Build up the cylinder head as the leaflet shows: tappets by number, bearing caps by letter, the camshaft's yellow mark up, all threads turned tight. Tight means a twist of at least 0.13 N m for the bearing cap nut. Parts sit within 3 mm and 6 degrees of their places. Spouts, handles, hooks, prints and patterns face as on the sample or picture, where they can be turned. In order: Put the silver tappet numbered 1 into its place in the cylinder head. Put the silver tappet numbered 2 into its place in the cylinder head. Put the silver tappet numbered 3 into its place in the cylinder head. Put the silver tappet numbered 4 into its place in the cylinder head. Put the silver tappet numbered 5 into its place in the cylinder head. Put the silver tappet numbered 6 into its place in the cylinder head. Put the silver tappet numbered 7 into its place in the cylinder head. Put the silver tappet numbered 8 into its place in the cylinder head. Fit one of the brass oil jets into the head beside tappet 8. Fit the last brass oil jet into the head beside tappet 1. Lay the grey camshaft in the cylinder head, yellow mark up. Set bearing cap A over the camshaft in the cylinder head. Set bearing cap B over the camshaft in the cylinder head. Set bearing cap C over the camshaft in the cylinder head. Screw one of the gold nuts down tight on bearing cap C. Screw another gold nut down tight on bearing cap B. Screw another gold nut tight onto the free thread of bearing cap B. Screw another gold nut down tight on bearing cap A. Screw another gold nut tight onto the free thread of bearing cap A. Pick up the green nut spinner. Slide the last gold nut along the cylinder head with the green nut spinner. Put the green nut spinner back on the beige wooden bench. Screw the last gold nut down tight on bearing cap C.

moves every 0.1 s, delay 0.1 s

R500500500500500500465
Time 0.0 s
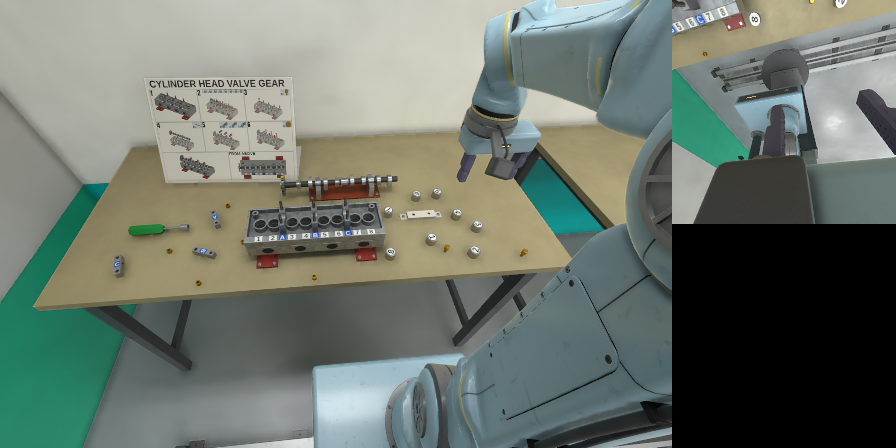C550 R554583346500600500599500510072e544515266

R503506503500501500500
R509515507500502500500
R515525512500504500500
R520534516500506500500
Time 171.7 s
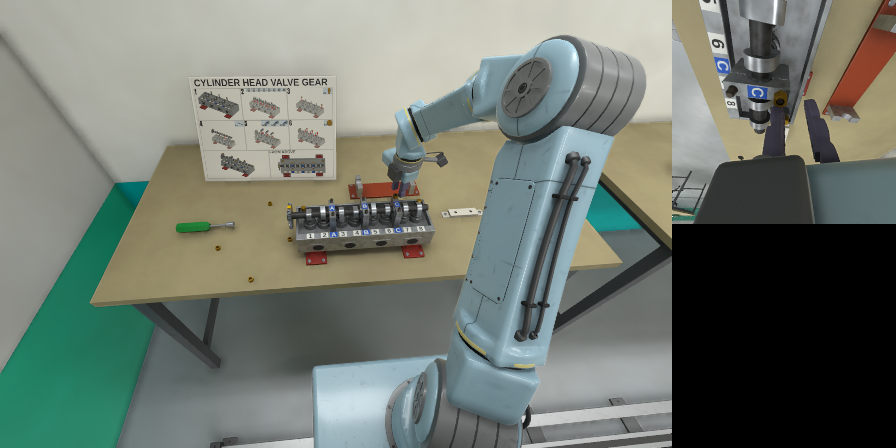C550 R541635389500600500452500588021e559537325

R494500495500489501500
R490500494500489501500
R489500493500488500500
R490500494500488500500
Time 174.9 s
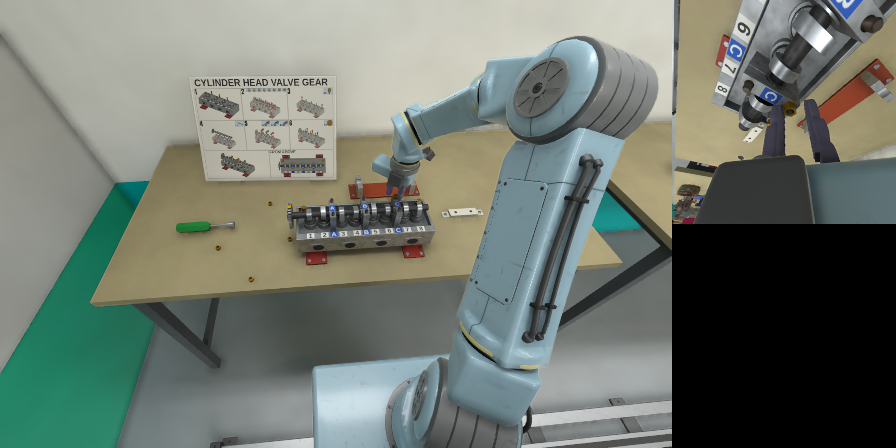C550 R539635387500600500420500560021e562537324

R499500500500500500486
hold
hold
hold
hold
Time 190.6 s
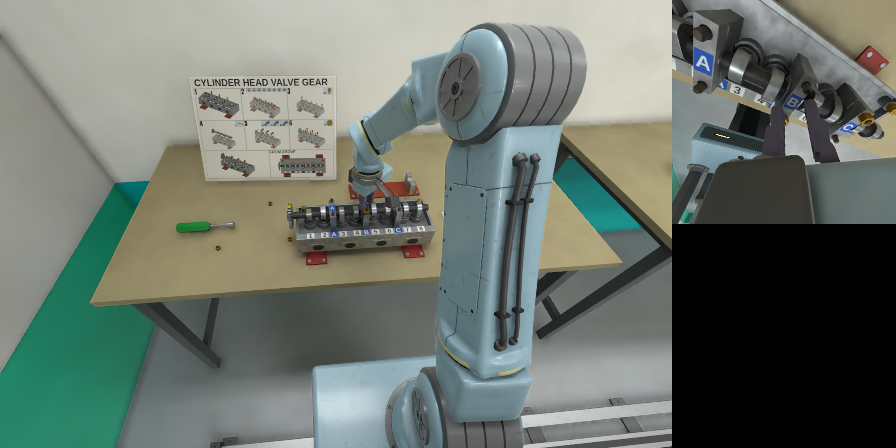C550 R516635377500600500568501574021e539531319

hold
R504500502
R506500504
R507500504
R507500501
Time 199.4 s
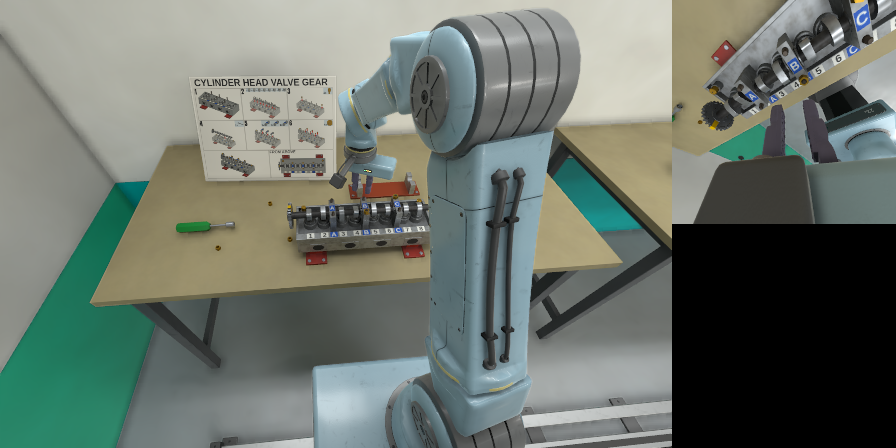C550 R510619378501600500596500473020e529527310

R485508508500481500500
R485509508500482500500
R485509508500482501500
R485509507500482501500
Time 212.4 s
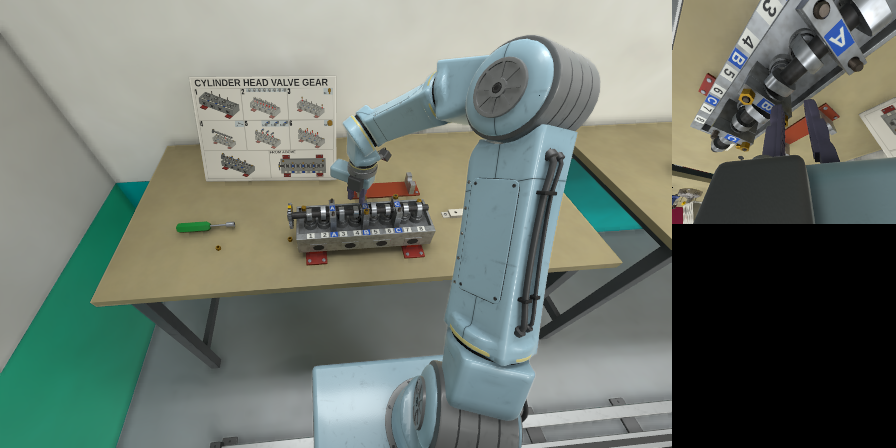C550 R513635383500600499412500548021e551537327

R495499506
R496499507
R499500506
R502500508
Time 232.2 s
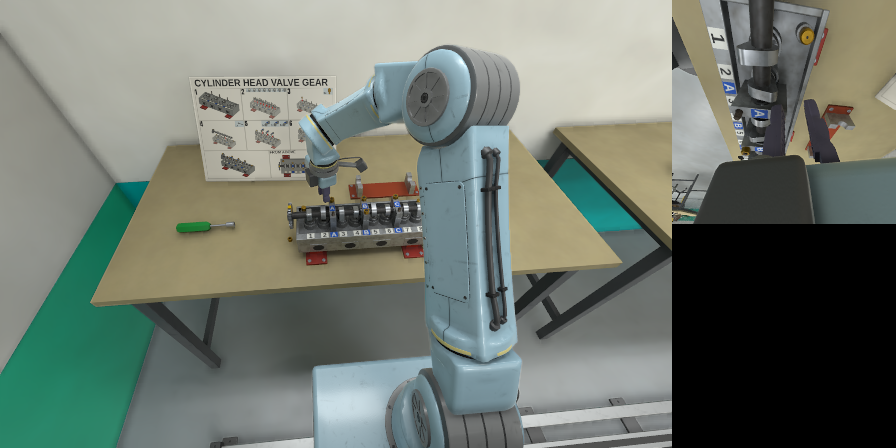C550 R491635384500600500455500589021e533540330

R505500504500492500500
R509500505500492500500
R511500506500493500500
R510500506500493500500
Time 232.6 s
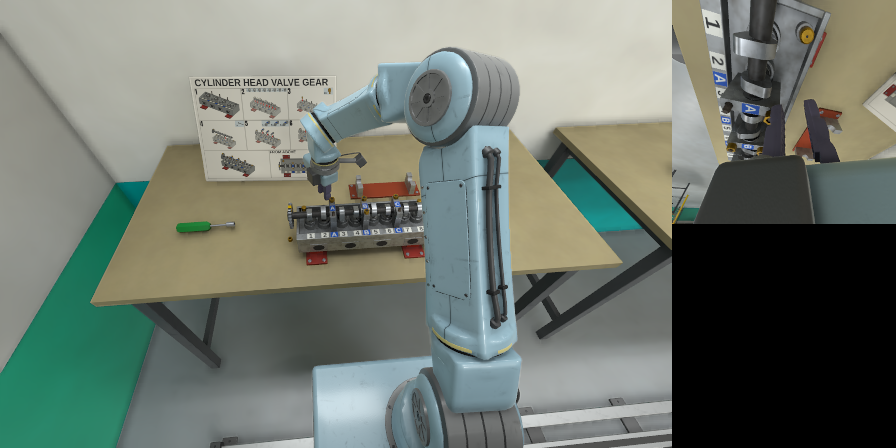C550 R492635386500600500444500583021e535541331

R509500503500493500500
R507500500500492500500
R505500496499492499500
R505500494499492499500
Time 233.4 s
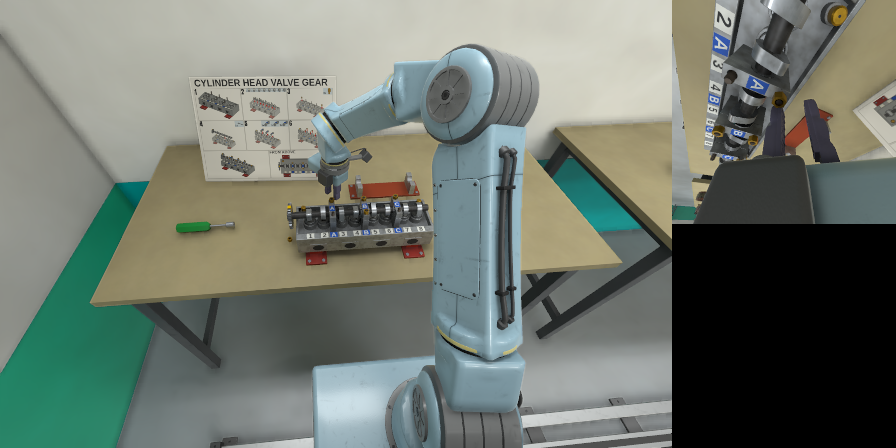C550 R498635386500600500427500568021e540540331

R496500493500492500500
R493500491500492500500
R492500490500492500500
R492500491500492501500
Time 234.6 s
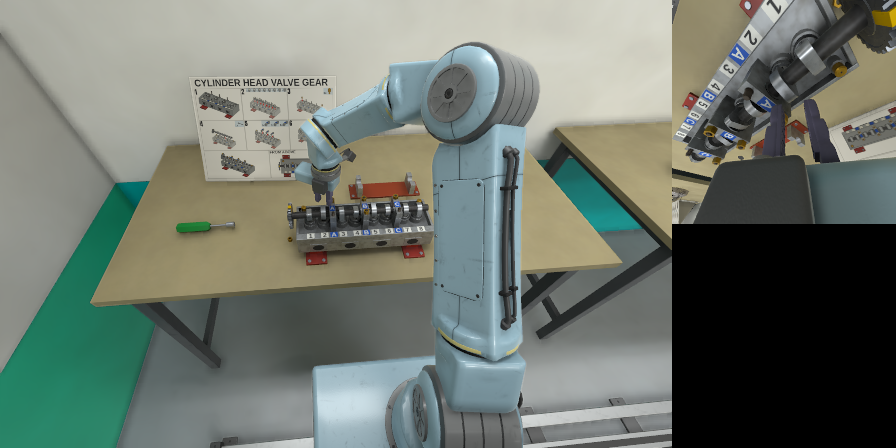C550 R492635381500600500409500542021e539540330

hold
hold
R501500501
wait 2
R498500502
R495500504
R495500505
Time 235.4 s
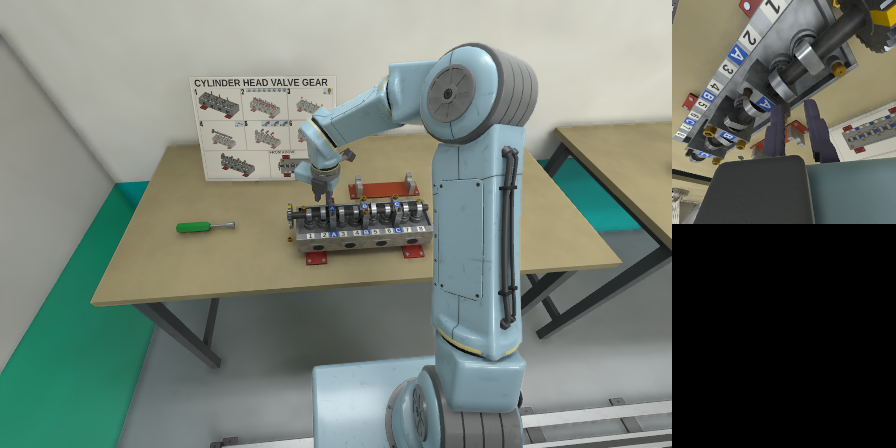C550 R492635381500600500409500543021e539540331

R498500506
R502500508
R504500511
R507500512
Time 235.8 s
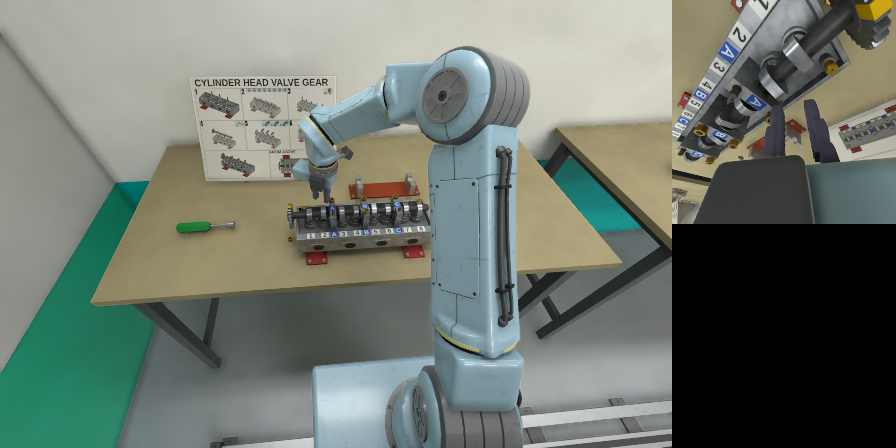C550 R491635384500600500409500542021e539541332

R507500510
R507500507
R507500503
R508501499500499500500
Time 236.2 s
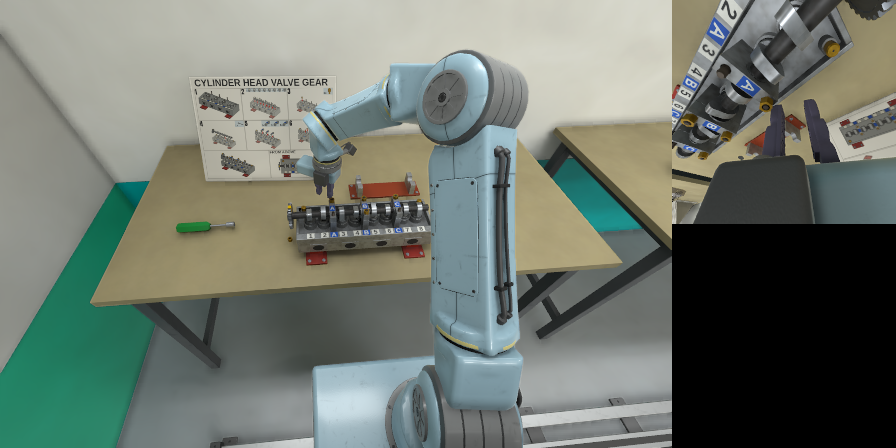C550 R493635388500600500410500543021e539543334

R508500496
R508500495
R507500496
R505500495
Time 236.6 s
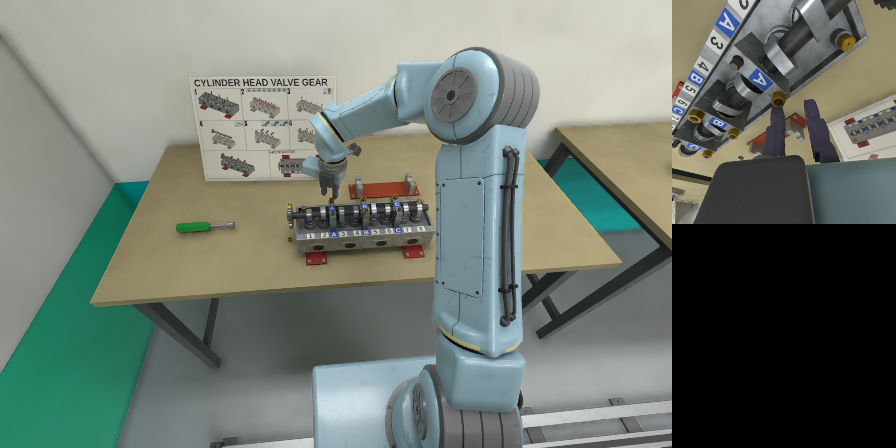C550 R497635387500600500409500542021e541542333

R502500494
R499501492
R497502490
R497502493
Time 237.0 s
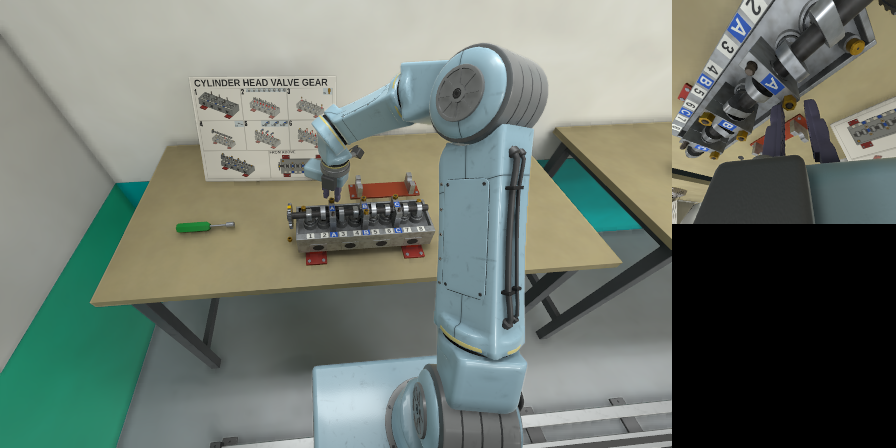C550 R497635384500600500409500542021e542540331

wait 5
R499500500
hold
hold
R499500500500500500486
hold
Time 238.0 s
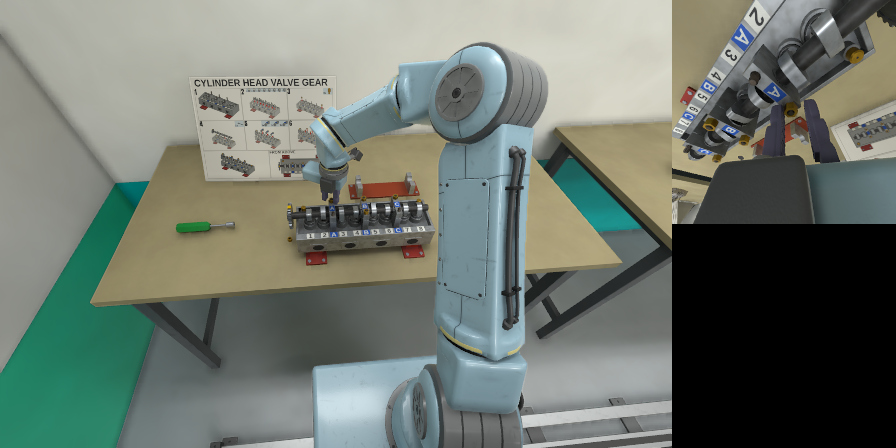C550 R497635383500600500409500542021e542540331

hold
hold
hold
hold
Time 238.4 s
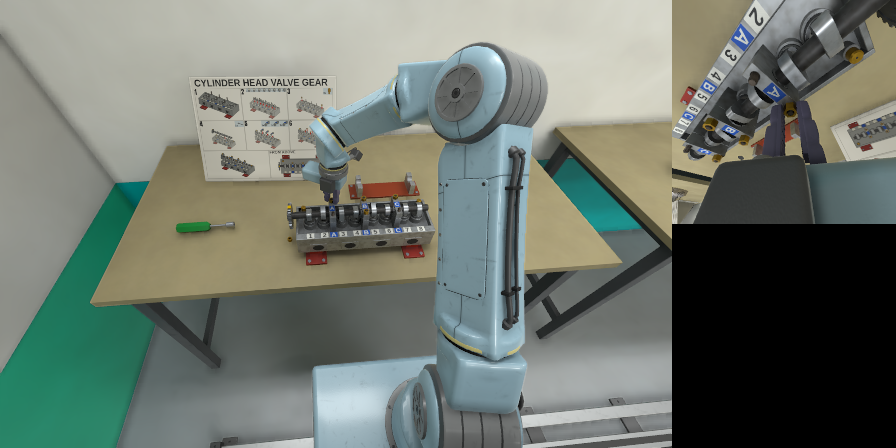C550 R497635383500600500409500542013e542540331

R499500499500509500500
R499500499500525500500
R498500498500536500500
R498500499500540500500
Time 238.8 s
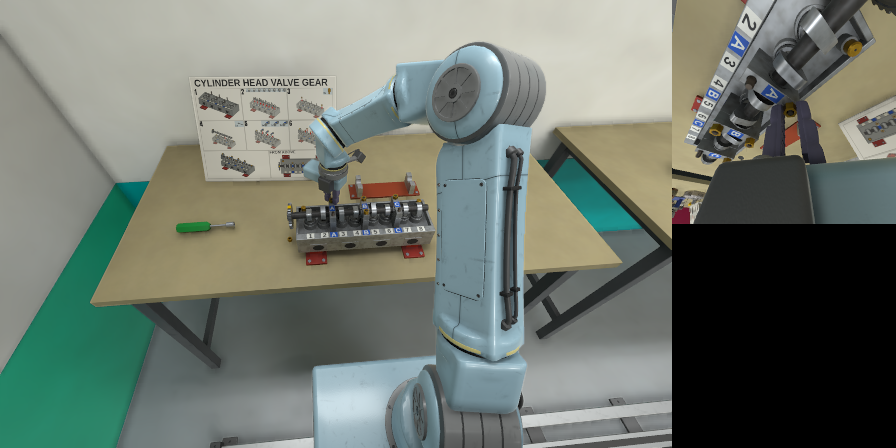C550 R497635383500600500418500557013e540539330

R498499499500540500500
R498499499500539500500
R498499500500540500500
R497499500500540500500
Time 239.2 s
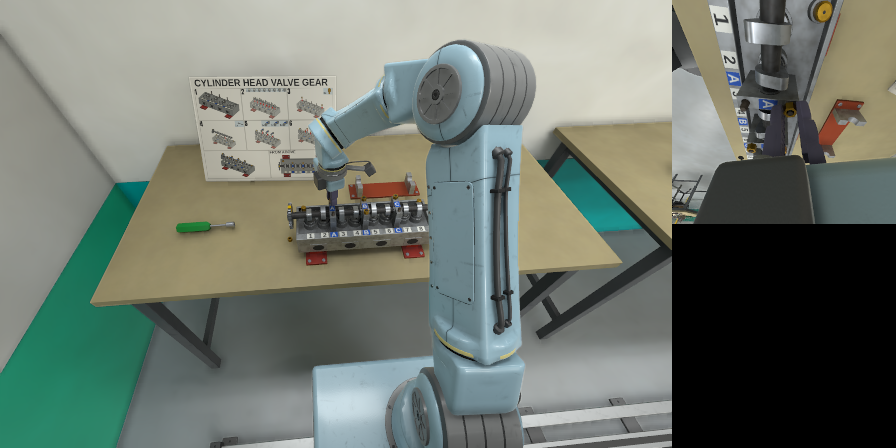C550 R496635382500600500465500594013e535538328

R498499500500540500500
R498499501500539500500
R498499501500539500500
R498499502500539500500
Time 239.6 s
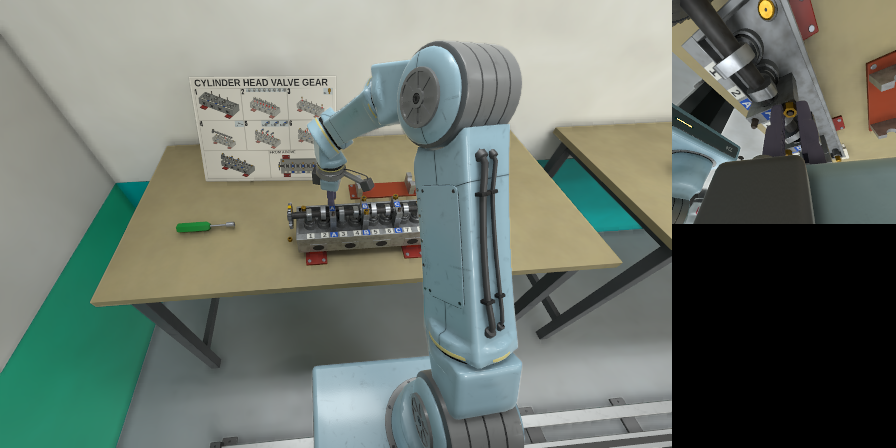C550 R495636382500600499525501597013e530537326

R498499502500540499500
R499499502500540499500
R499499502501539500500
R499499502501539500500
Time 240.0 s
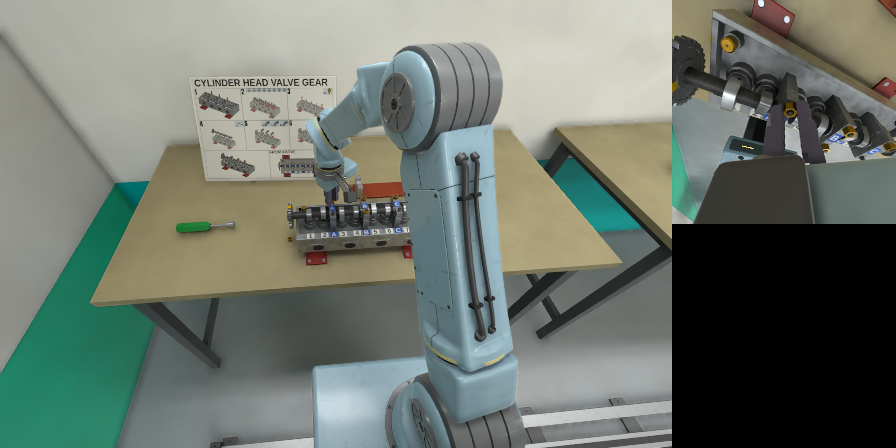C550 R494636382500600499576501565013e525537324

R500499502500540500500
R500499502500539499500
R500499502500539499500
R501499502500539500500
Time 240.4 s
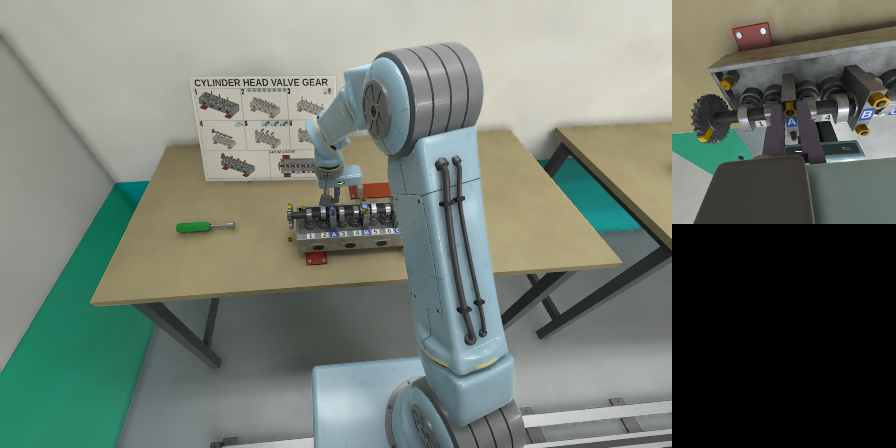C550 R494636383500600500599500510013e520537322

R501499502500539500500
R501499502500540500500
R500500500500497500500
hold
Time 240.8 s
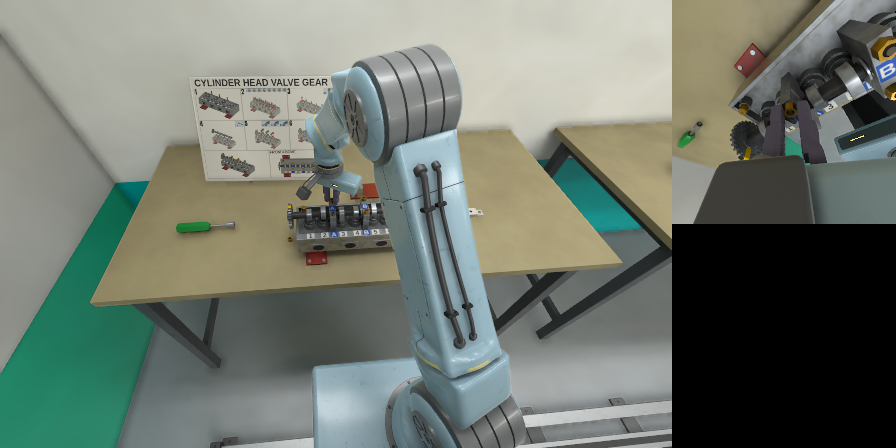C550 R494636384500600500588500453014e515537321

hold
hold
hold
R500500500500507500500
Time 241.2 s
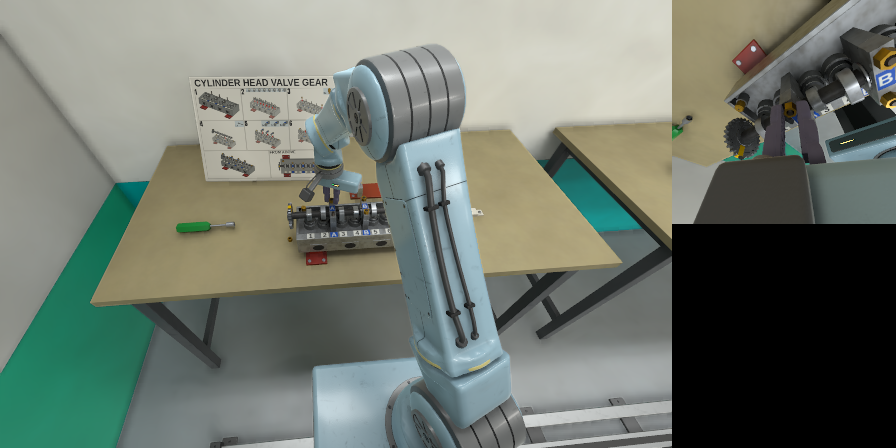C550 R494636384500600500595501469013e516537321

R501500500500514500500
R501500500500510500500
hold
hold
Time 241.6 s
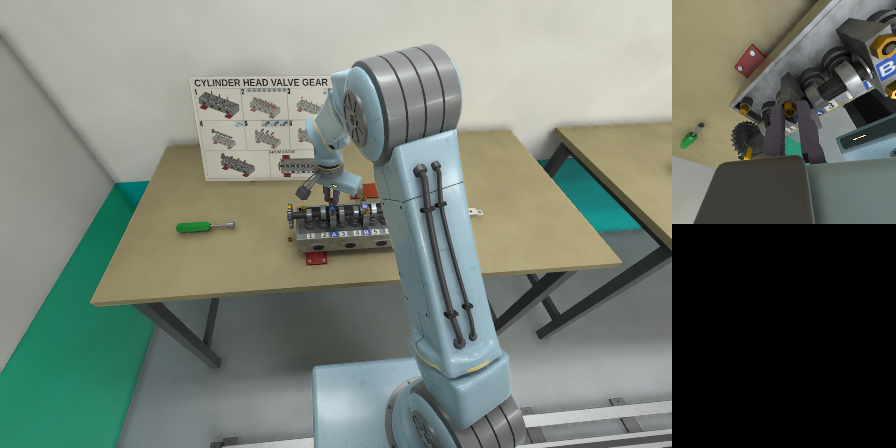C550 R494636384500600500591501458013e515537321

R500500500500501499510
R500500500500501499506
hold
hold
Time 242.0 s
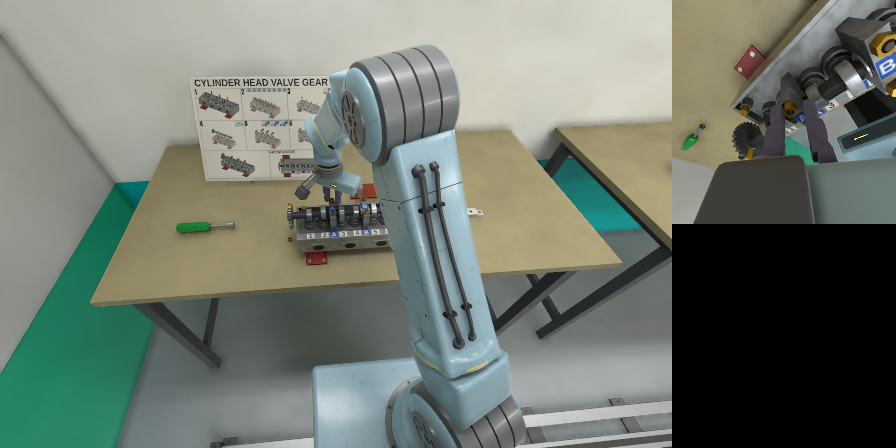C550 R494636384500600500590500457019e515537321

R500496500
R499489501
R494483501501502500500
R486482499503507499500
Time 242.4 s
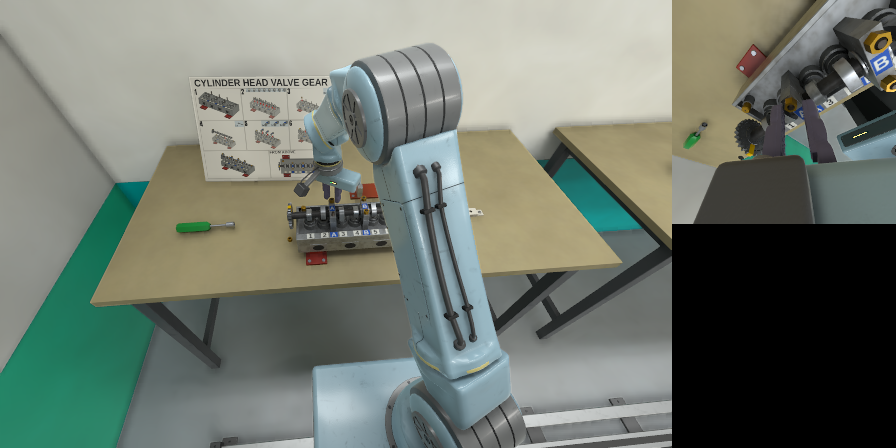C550 R493633384500600501590500456019e515537320

R479487498505511497500
R475494498506514495500
R474499499507516495500
R472501498507517494500
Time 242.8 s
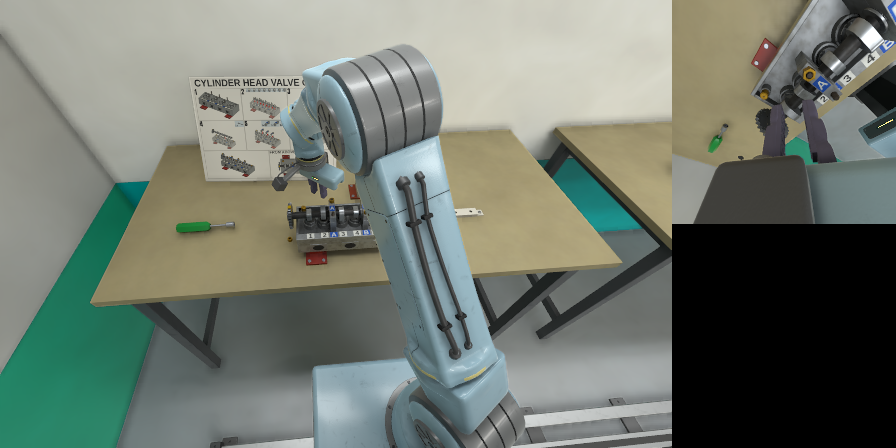C550 R484628384506600508581500441019e509536315

R472501497507516494500
R472500498506516494500
R474500498506516493500
R473501497505516492500
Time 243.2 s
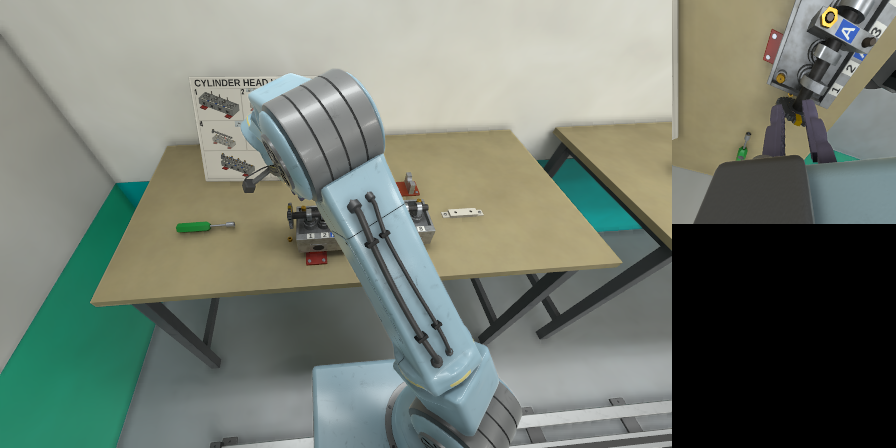C550 R472628382518597515563500422019e496540310

R473500496505516493500
R473500497504516493500
R473500497504516492500
R473501496503516491500
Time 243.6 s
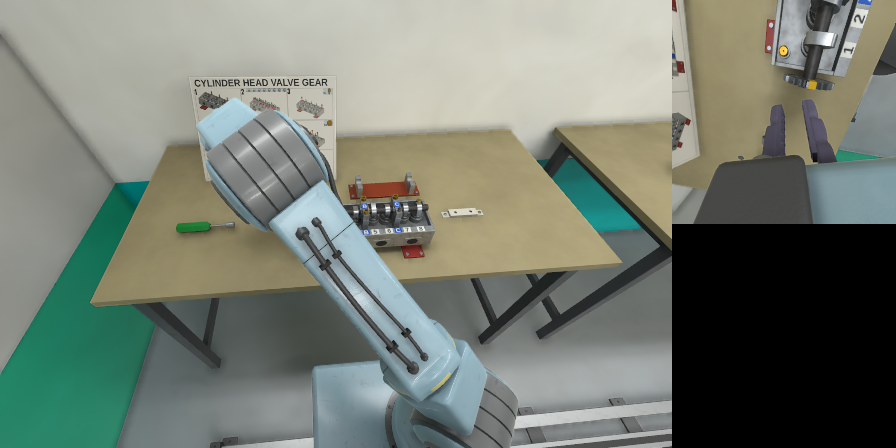C550 R460628381533593515542500409019e482548308

R474502495503516492500
R476504496502516492500
R481510496502516491500
R487521496501516491500
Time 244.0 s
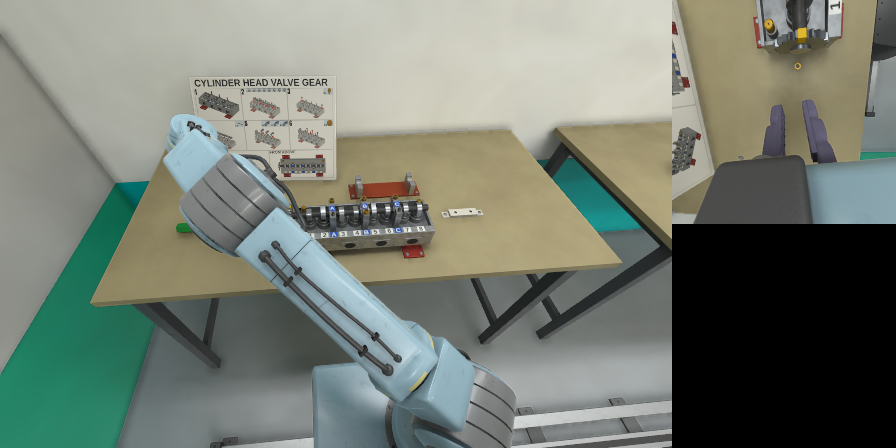C550 R449629379548587509518500402019e470562309

R499531497500512494500
R516540499500506497500
R527543499500503499500
R529544500
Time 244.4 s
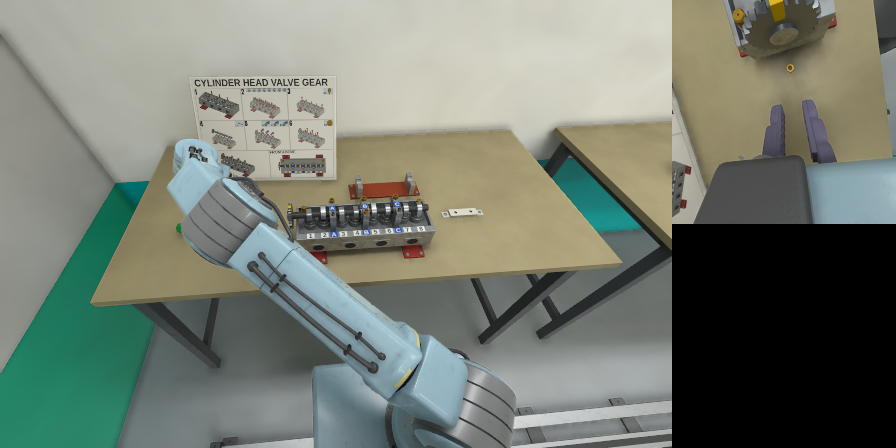C550 R451644378556583501503500400019e464574312

R526539501500500500500
R520529500
R512518500
R506508500
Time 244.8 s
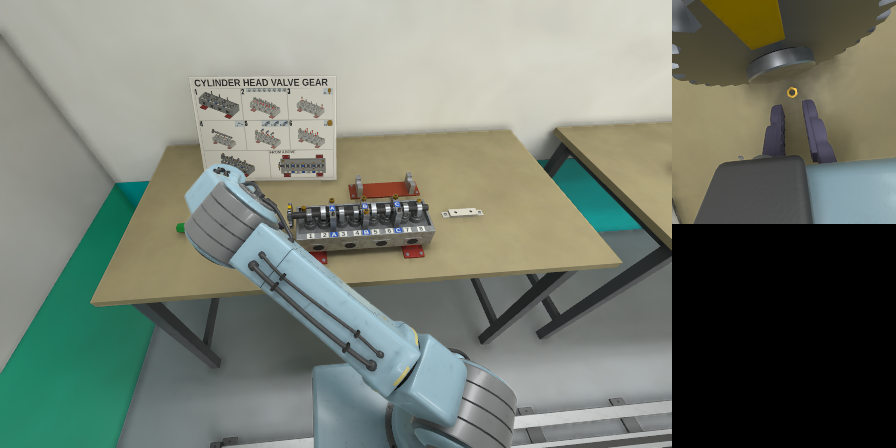C550 R462660378556583501502500400019e464576314

hold
hold
R499500500
hold
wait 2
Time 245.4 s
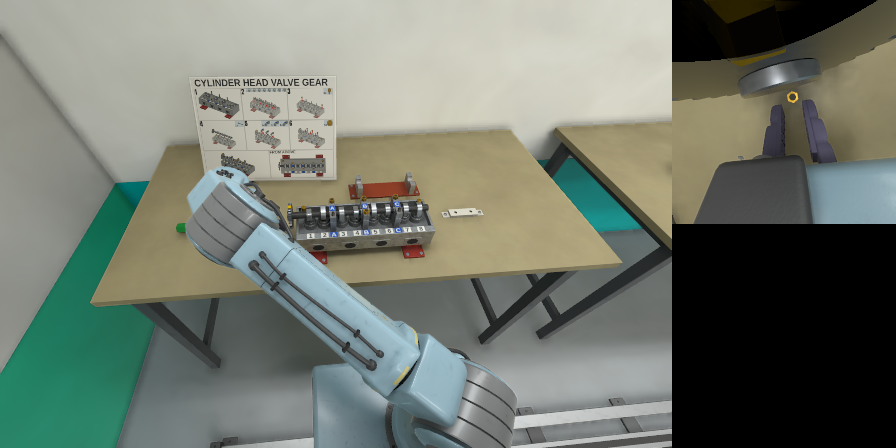C550 R462661378556583501502500400019e464577314

R504506500500499500500
R508512500500498500500
R509513500
R508511499
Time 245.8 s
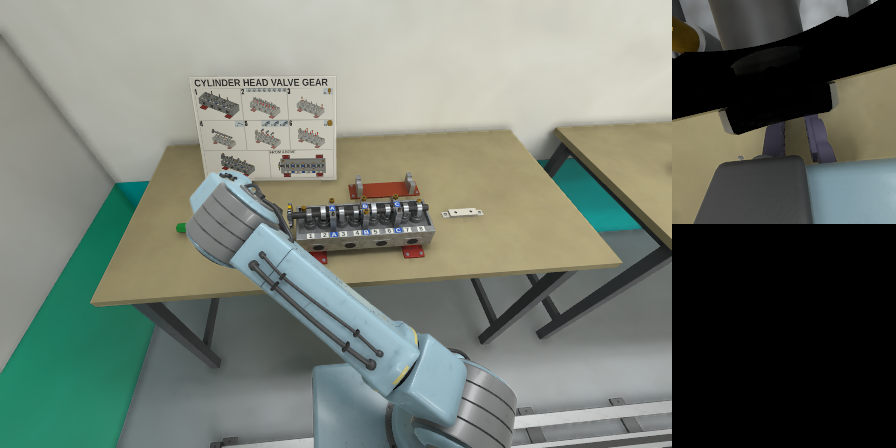C550 R465664378556583502504500400019e464577314

R505507499
R502503498500500500488
hold
hold
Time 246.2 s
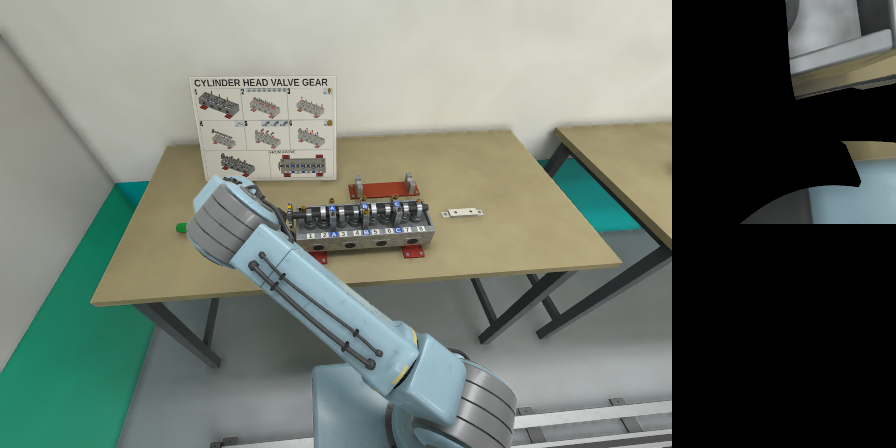C550 R466667377556583502504500400014e464578314

R500500499
hold
hold
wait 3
R494491500
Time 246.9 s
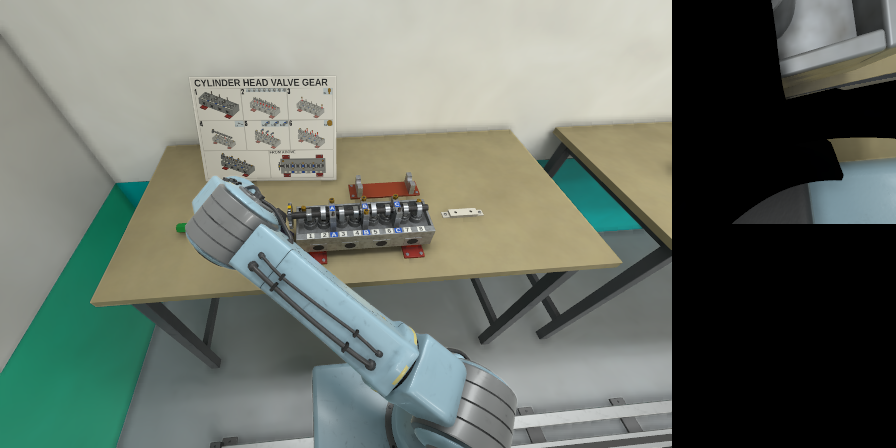C550 R466667377556583502504500400012e464578314

R487480500
R479470499
R475463499
R472458499
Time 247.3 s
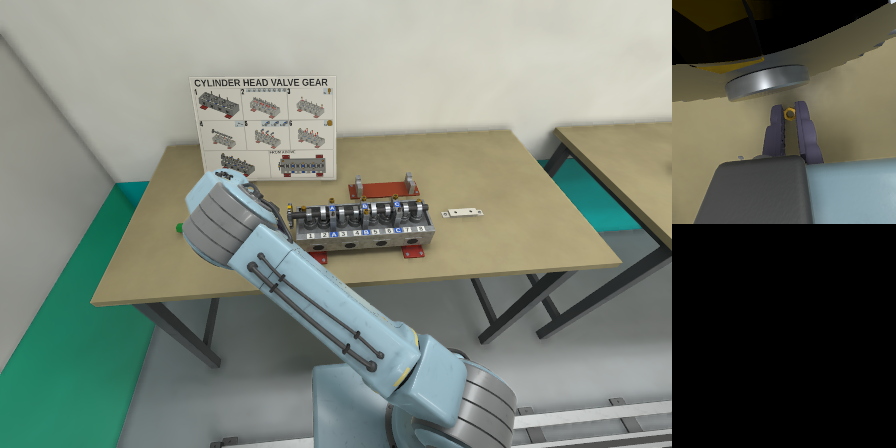C550 R461659377556583502504500400012e464575312

R472458499
R474458499500499500500
R480459499500496500500
R497465499500491500500
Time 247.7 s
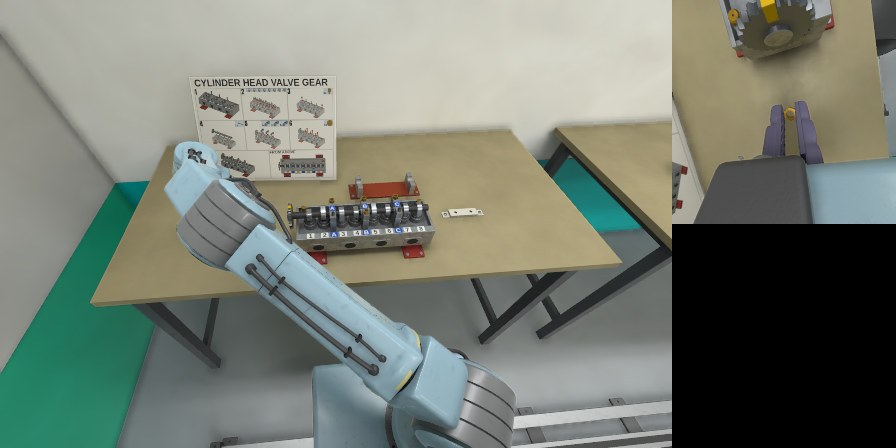C550 R449640376556583502505500400012e464573310

R516473499500486500500
R530484498500483500500
R536494498500483499500
R539499498500483499500
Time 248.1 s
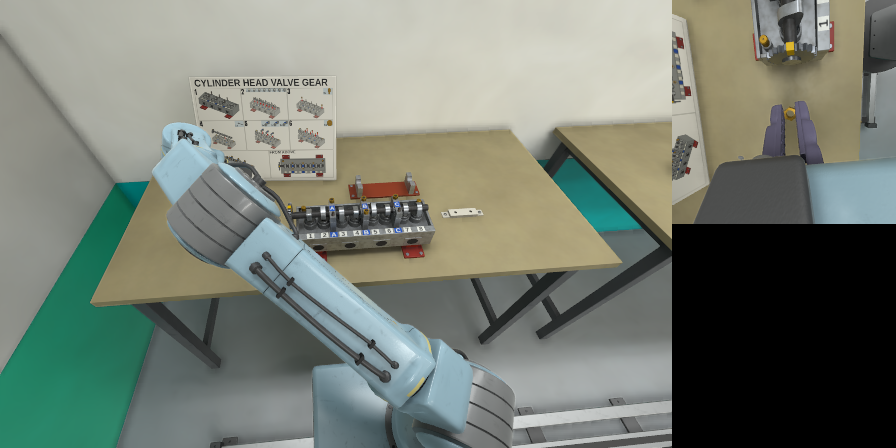C550 R454628376554583513524500403012e469560304

R539499498500483500500
R540499497500483500500
R540500498500483500500
R539500498500483500500
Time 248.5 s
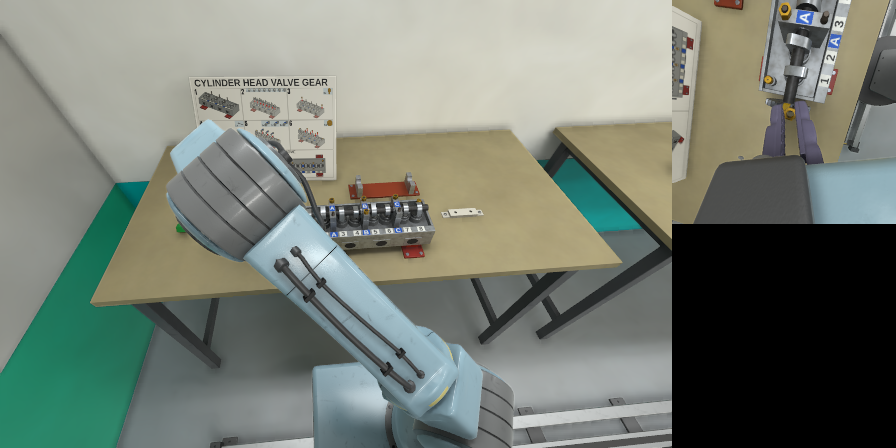C550 R471627375549583527549500413012e479546297

R539499498500483500500
R538499498500483500500
R535500498500484500500
R525505498500489500500
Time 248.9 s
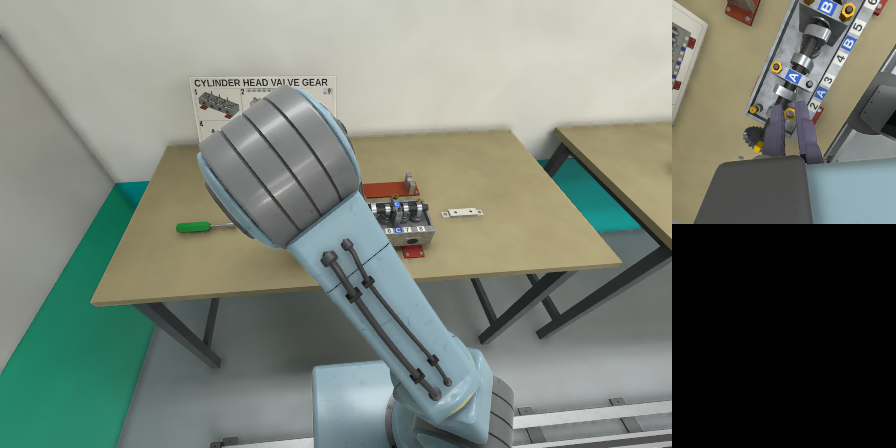C550 R488627374540583539570500429012e491535294

R515509498500494500500
R506508500500497499500
hold
hold
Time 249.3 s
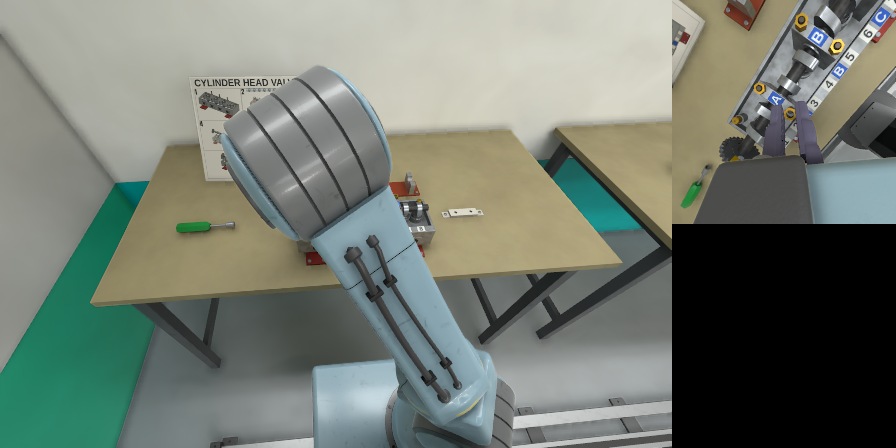C550 R496630374535583544578500438012e494533293

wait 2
R499501500
R499504500
R499505499
R499505499
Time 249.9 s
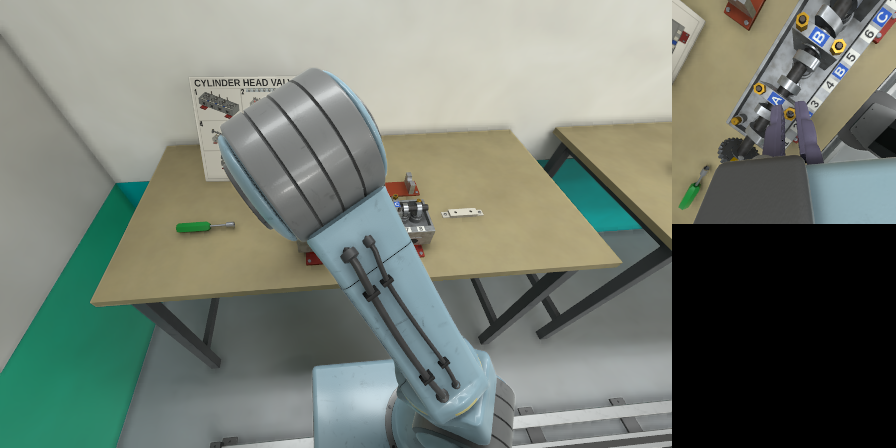C550 R496631374535583544578499438012e494533294

R499505500
R499506500
R499507500
R499506499
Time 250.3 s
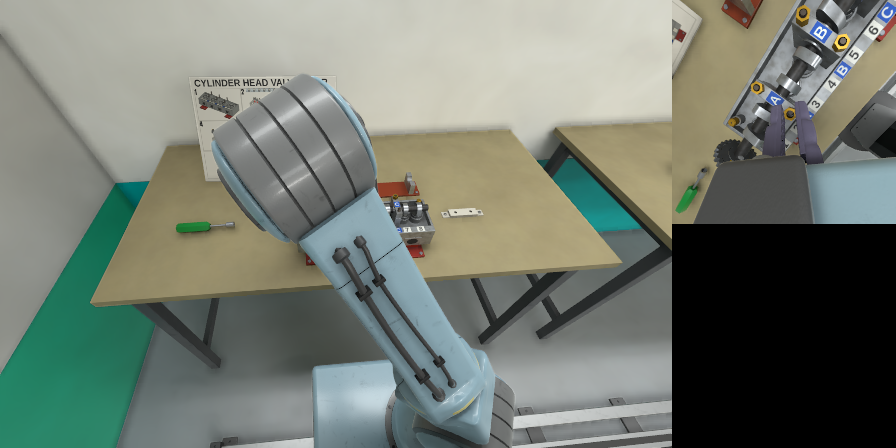C550 R496633374535583544578499438012e492534294

R499500499
hold
hold
hold
